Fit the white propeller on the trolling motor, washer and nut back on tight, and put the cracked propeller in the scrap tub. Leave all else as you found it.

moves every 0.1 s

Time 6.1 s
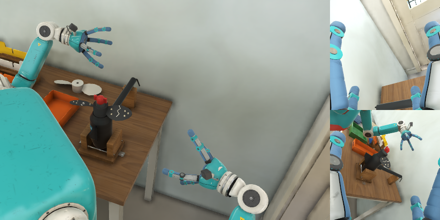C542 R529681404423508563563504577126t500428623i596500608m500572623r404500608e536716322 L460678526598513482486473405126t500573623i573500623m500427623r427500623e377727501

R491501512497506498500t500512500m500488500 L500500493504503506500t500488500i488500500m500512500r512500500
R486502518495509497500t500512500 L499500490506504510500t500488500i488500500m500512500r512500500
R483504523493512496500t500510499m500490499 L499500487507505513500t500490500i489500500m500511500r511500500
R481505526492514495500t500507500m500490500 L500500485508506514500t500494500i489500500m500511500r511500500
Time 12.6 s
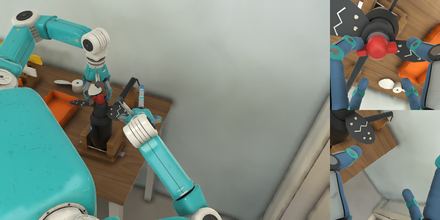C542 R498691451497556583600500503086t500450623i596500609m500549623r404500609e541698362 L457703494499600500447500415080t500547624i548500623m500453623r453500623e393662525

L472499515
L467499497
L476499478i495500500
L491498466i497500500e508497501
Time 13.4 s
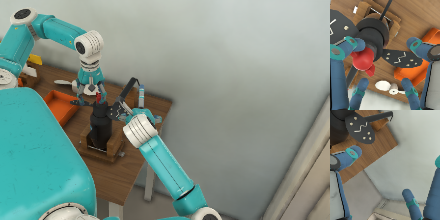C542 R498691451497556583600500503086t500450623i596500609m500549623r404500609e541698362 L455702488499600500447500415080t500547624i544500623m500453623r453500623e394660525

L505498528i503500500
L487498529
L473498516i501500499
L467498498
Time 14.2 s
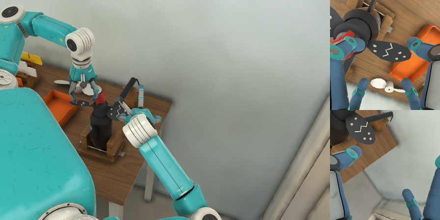C542 R498691451497556583600500503086t500450623i596500609m500549623r404500609e541699362 L448702488500600500447500415080t500547624i544500622m500453623r453500623e387659524

L529499501i503500501
L524499516i504500501
L513498515
hold
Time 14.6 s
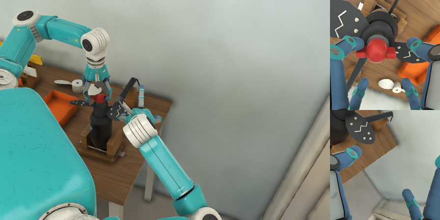C542 R498691451497556583600500503086t500450623i596500609m500549623r404500609e541699362 L458702491500600500447500415080t500547624i546500623m500453623r453500623e396662525

hold
hold
L506501489500498500500t500492500i492500500m500508500r508500500e510499500
L511504480500495500500t500489500i488500500m500512500r512500500
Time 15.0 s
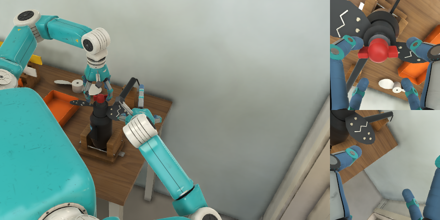C542 R498691451497556583600500503086t500450623i596500609m500549623r404500609e541699362 L459702490500600500448500415078t500546624i546500623m500454623r454500623e398661525

L509502484t500488500i488500500m500512500r512500500
Lt500487500i488500500m500512500r512500500
Lt500487500i487500500m500512500r512500500
Lt500487500i487500500m500512500r512500500
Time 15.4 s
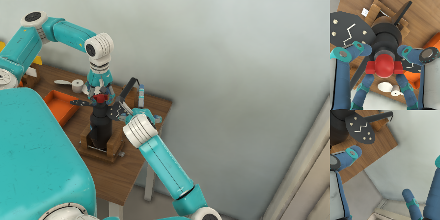C542 R498691451497556583600500503086t500450623i596500609m500549623r404500609e541699362 L462703486499600500451500413048t500530624i532500624m500469623r469500623e402662524

L500499499t500486500i487500500m500512500r512500500
Lt500493500i487500500m500513500r513500500
Lt500493499i493500499m500506499r506500499
Li494500499m500506499r506500499
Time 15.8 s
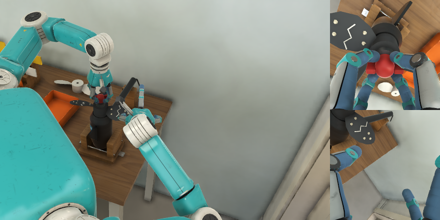C542 R498691451497556583600500503086t500450623i596500609m500549623r404500609e541699362 L462703486499600500451500413025t500519624i519500624m500480624r481500624e402662524

Lt500493497i492500496m500508496r508500496
L499498499500499499500t500485492i480500489m500521489r520500489
L499497499500492499500t500478487i471500481m500530481r529500481
L499496500500485500500
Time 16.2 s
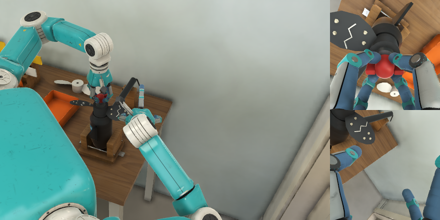C542 R498691451497556583600500503086t500450623i596500609m500549623r404500609e541699362 L462703486500600500455500411021t500516623i517500623m500482623r482500622e402662524

L500494500500482500500t500478487i471500480m500530480r529500481
L500493500501483500500i470500480m500531480r530500481
L499494499501489500500
L499497499500496500500i471500480
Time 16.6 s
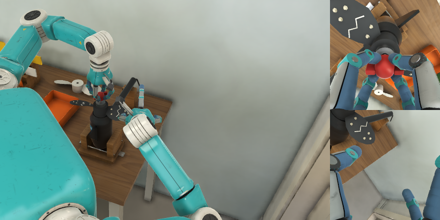C542 R498691451497556583600500503086t500450623i596500609m500549623r404500609e541699362 L462701486500600500476500403020t500516623i517500623m500482623r482500622e402660524

hold
hold
L498489503
L496480510
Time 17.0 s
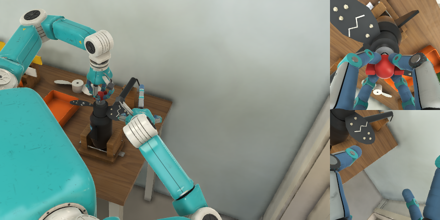C542 R498691451497556583600500503086t500450623i596500609m500549623r404500609e541699362 L462699486500600500477500403020t500516623i517500623m500482623r482500622e402660524

L492484525
R497499501 L488493539
R491500508499499500500 L485498548t500479487i471500481m500530480r529500481
R483500515498498500500 L484499550
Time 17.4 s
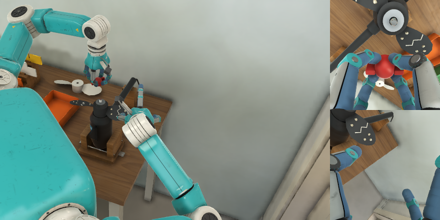C542 R496692452497556583600500504086t500450623i596500609m500549623r404500609e540698364 L457695502500600500477500403020t500516623i517500623m500482623r482500622e390658524

R473500524498497500500 L485500551
R467501531498497499500 L485502550500500500500
R463502535497496499500 L485510548e481499497
R461502536497496500500 L487519544e486502498
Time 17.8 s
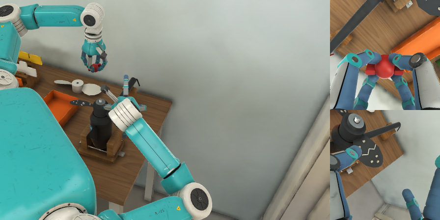C542 R483693465493559580600500509086t500450623i596500609m500549623r404500609e533694379 L450698524500600500477500403020t500516623i517500623m500482623r482500622e379657523

R460502537497496500500 L490531535500500500500e489507499
R461502537497496499500 L492542525
R465503533497496499500 L495548513
R470504527498496500500e473495523 L498551504
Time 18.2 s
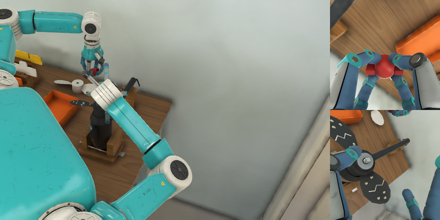C542 R466694481489563577599500515086t500450623i596500609m500549623r404500609e519689394 L446715536500600500477500403020t500516623i517500623m500482623r482500622e376662523

R480509517 L500551500
R490512509500499500500 L500552499
R497508503 L500552499
L500551499
